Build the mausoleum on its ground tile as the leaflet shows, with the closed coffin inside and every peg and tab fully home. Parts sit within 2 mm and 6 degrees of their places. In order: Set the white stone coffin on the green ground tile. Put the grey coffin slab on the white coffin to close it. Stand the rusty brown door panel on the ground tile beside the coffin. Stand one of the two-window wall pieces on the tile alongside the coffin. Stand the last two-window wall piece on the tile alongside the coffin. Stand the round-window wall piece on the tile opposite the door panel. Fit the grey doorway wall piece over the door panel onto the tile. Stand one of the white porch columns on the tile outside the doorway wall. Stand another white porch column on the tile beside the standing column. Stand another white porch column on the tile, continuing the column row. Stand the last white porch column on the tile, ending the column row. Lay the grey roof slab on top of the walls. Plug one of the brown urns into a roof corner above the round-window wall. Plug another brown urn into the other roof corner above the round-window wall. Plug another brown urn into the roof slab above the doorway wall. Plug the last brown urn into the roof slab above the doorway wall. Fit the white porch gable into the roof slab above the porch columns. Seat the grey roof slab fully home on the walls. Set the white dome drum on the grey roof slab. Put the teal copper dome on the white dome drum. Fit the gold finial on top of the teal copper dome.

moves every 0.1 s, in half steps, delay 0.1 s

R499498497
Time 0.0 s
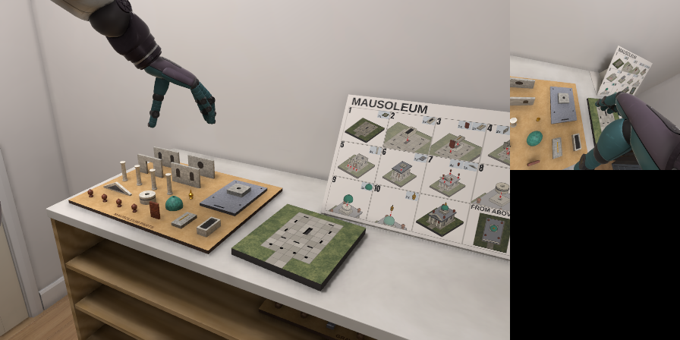C524 R463560453500600500593500537096t515488623i521606624m504606625r487607622l472604602e388460384

B501498504
B503492513
B506483526
B509475539
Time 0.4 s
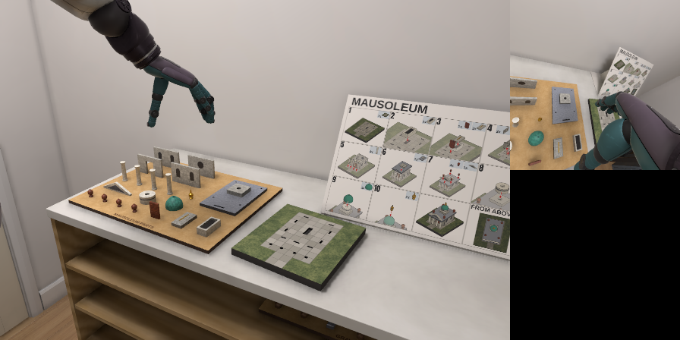C524 R462560454500600500591500541096t515488623i521606624m504606625r487607622l472604602e390460382

B512467551
B514461561
B517457569
B519454574
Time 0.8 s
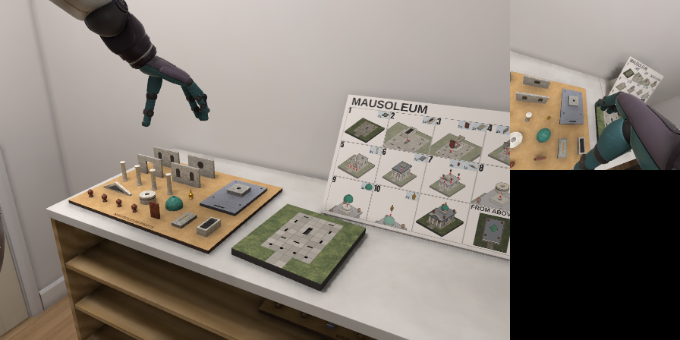C524 R458559456500600500585500553096t515488623i521606624m504606625r487607622l472604602e395460377

B520452578
B520451579
B520451578
B519453575
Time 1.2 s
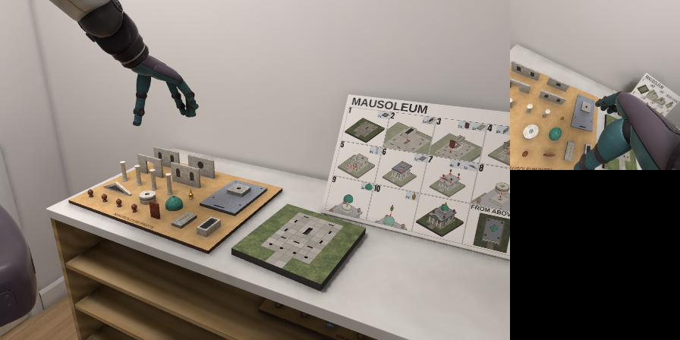C524 R451559460500600500570500571096t515488623i521606624m504606625r487607622l472604602e408460369

B517457569
B514463561
B512469550
B509476539
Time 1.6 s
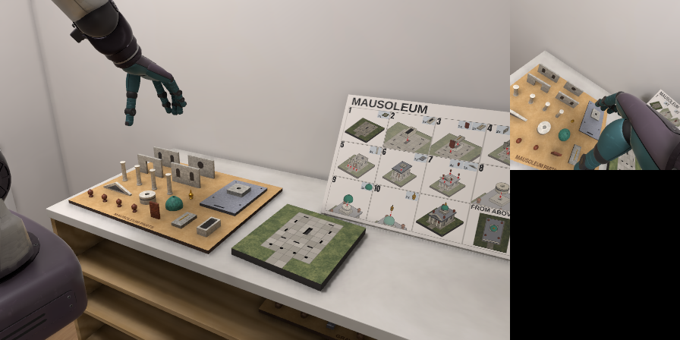C524 R444559462500600500555500583096t515488623i521606624m504606625r487607622l472604602e420460364

B506483526
B503492513
hold
hold
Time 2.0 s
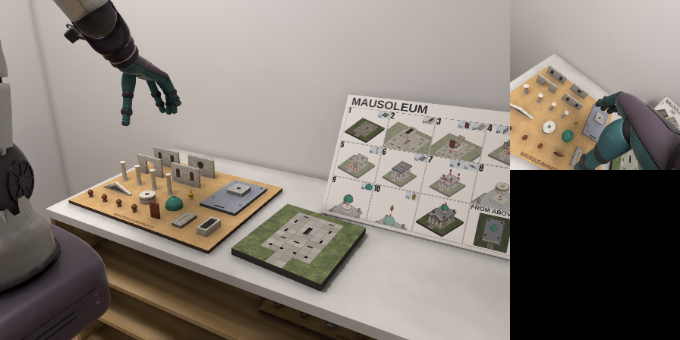C524 R442559462500600500550500587096t515488623i521606624m504606625r487607622l472604602e426460362

hold
hold
hold
hold
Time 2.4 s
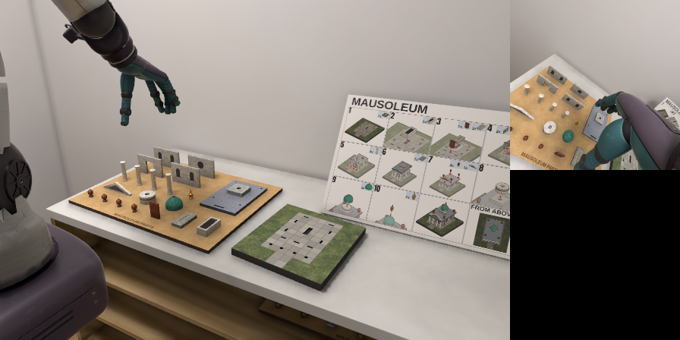C524 R442559463500600500550500587096t515488623i521606624m504606625r487607622l472604602e425460363

Rr500497501
Ri501500500m501500500r500476499l501488505
Ri502500500m502500500r501442481l505457504
Ri502500500r502441455l507438480
Rr503465451l505452456
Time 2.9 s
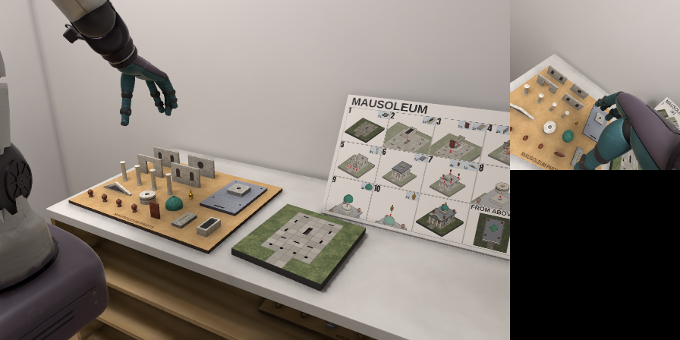C524 R442559463500600500550500587096t515488623i523605624m505606625r488560612l475572609e425460363

Rl502481460
Rl501499477
Rl501500495
Rr500500496l500500496
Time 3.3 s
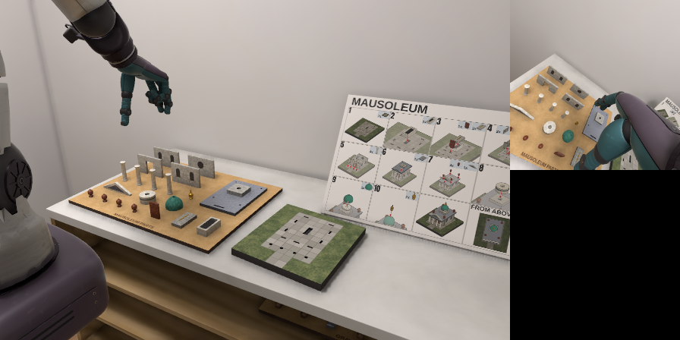C524 R442559463500600500550500587096t515488623i523606624m506606625r490540570l478539564e425460363

R505498496r500500498l500500498
R513496490r500500498l500501498
R526494485499500503500r500500498
R538492478497502503500
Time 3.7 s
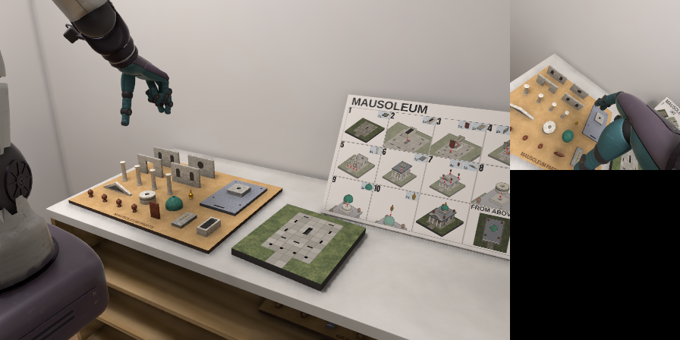C524 R443559462500600500550500587096t515488623i523606624m506606625r490540567l479539560e426460362

R551488472
R562486466497502503500
R570482460e517496469
R574480454499500503500e518496464
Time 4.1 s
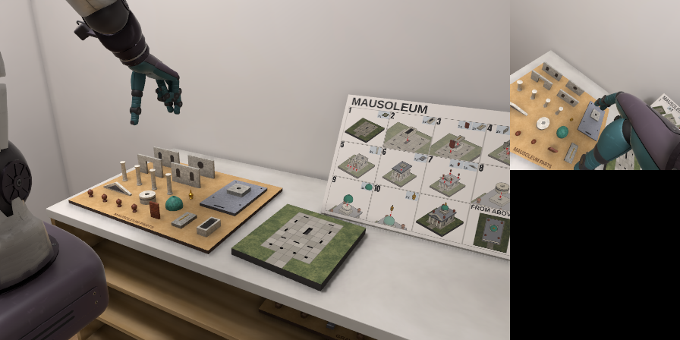C524 R449558459499600498550502586096t515488623i523606624m506606625r490540566l479539560e427460360

R577478451
R575476447
R574476448
R568476450502500499500
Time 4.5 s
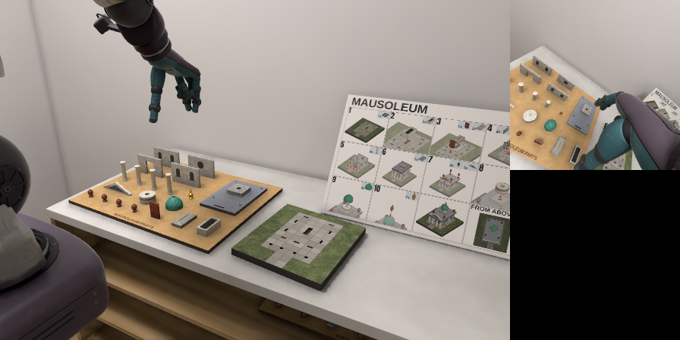C524 R461555452497600498550503586096t515488623i523606624m506606625r490540566l479539560e429459354

R563476452503500497500
R556478457
R547482461503498497500
R537486469
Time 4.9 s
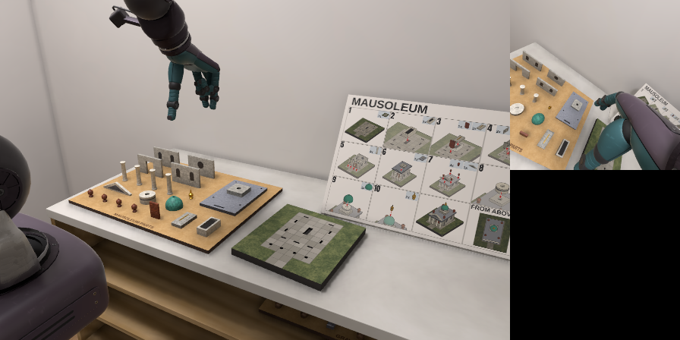C524 R471551445498600499550502586096t515488623i523606624m506606625r490540566l479539560e427459349

R527490476501500497500
R515492485501500497500
hold
hold
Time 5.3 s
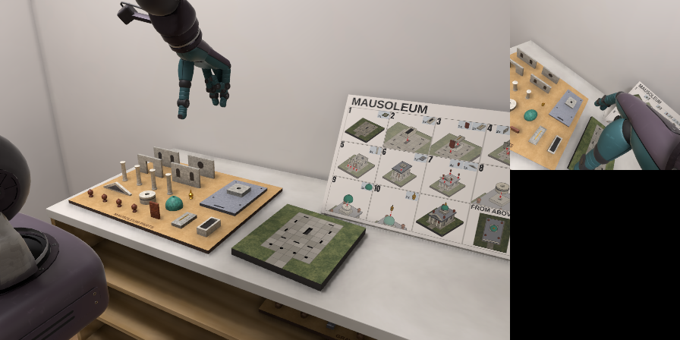C524 R476550441500600500550500587096t515488623i523606624m506606625r490540566l479539560e426459347

hold
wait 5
R501502497
R501510497e499510498
R500522496e499524498
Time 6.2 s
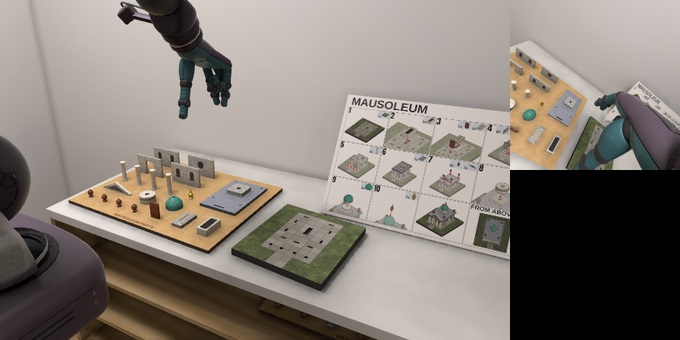C524 R476550441500600500550500587096t515488623i523606624m506606625r490540566l479539560e426459347

R499536498e499540498
R499550498e500550500
R499562498e502556504
R501568497e502558506
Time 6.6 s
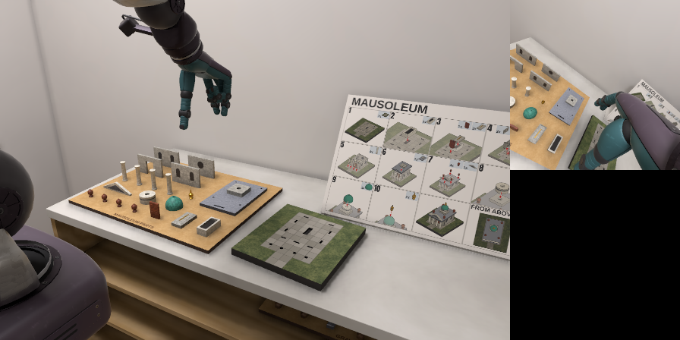C524 R476557441500600500550500587096t515488623i523606624m506606625r490540566l479539560e426466347

R501566497e502558504
R501562497e501558502
R501558497e500558500
R499558498e500558500
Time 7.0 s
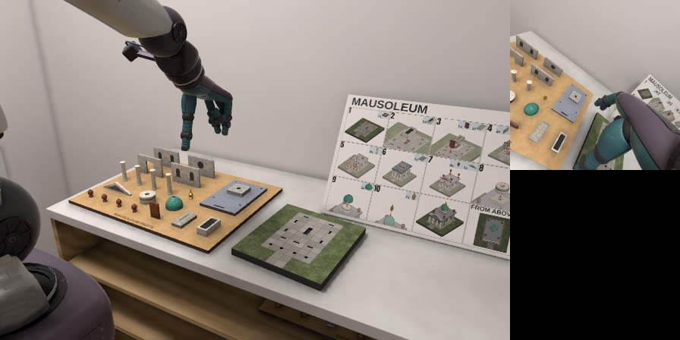C524 R476566441500600500550500587096t515488623i523606624m506606625r490540566l479539560e427472347

R499554498e499558498
R499556498e500558500
R501556497e500558500
R501556497e500558500
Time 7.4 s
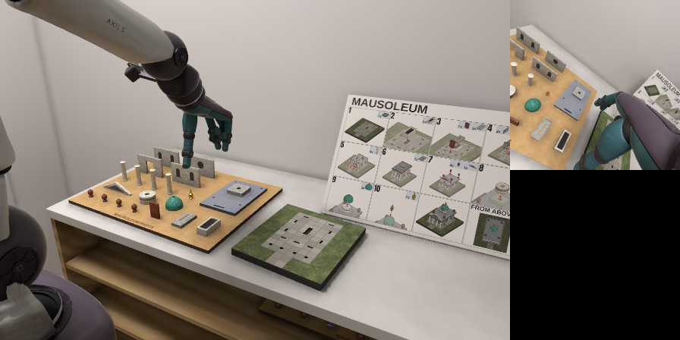C524 R476575441500600500550500587096t515488623i523606624m506606625r490540566l479539560e426481347

R501556497e500558500
R499554498e499558498
R499556498e500558500
R499556498e500558500
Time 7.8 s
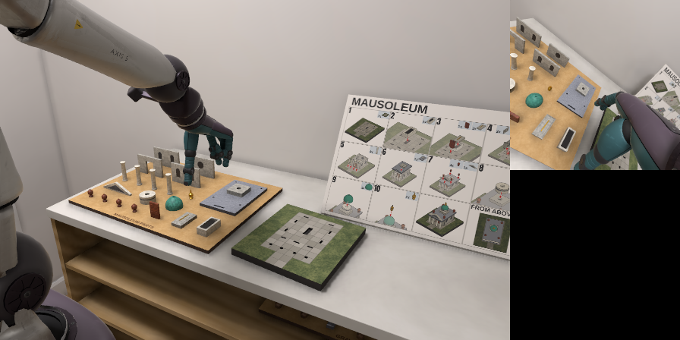C524 R476585441500600500550500587096t515488623i523606624m506606625r490540566l479539560e426493347

R501556497e500558500
R501554497e500558500
R501548497e498558496
R502536499e498550494
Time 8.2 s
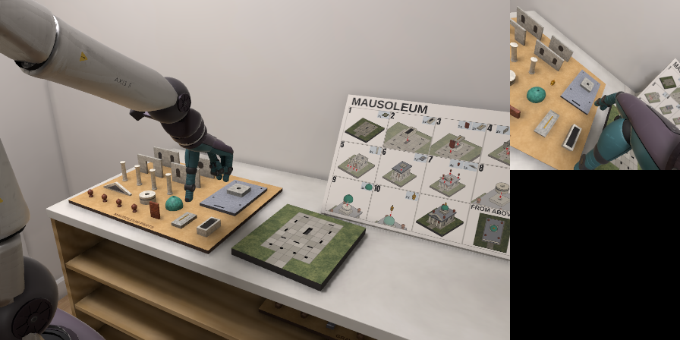C524 R476593441500600500550500587096t515488623i523606624m506606625r490540566l479539560e426500347

hold
R500508500
hold
R499502498
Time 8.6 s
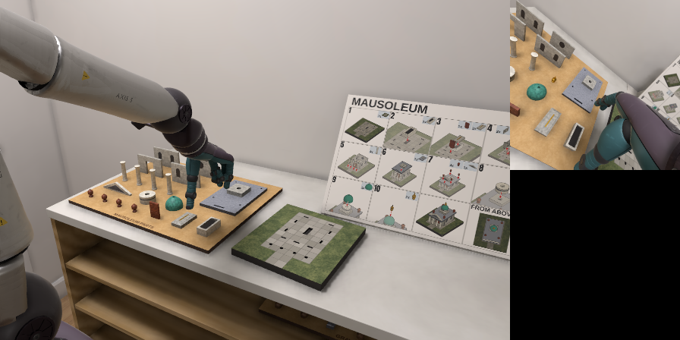C524 R476596441500600500550500587096t515488623i523606624m506606625r490540566l479539560e426506346

hold
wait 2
R501486497t500509501i500488501m500491500
R501474497t500512501i500485501m500488500
Rt500514501i501487500m500488500
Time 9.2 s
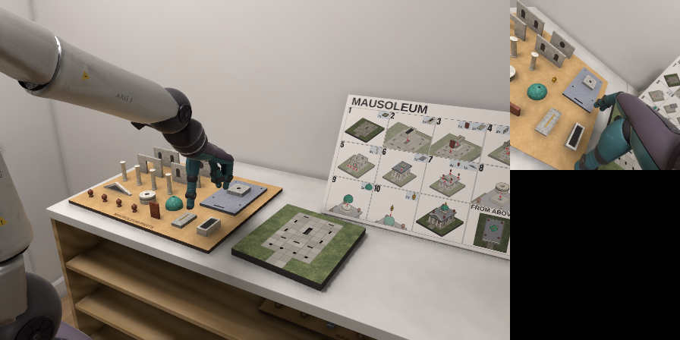C524 R476596441500600500550500587091t515493624i523597626m506601625r490540566l479539560e426506346

R499494498t500505500i501496500m500490500
R499530498t500505500i500498500m500495500
R499558498t500502500i500498500m501500500
R499570498t500507500i500495500m500499500r500501499l500500499
